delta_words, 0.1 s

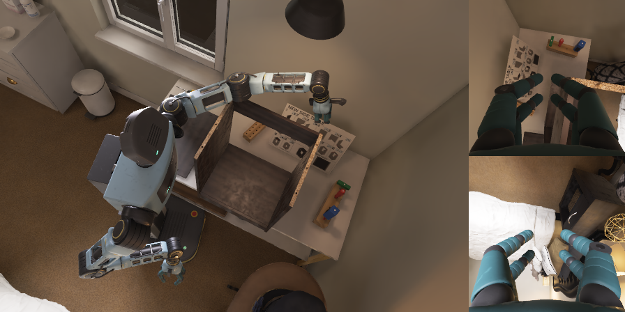R -164 1509 50, -10 87 -49, 98 0 -21, 40, tips 19 -28 131, 19 28 131, -19 28 131, -19 -28 131. L 471 1088 668, 39 91 -13, -30 0 -95, 11, tips 19 14 131, 19 -13 131, -19 -14 131, -19 14 131. Base. Camera 2448, 7 91 40, 100 -8 0

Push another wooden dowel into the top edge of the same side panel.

R right 0 tipaway 0 open 1t500500500i500500500m500500500r500499500 L left 7 down 6 away 70 ccw 6 open 1t500500500i500500500m500501501r500501501 B500500500
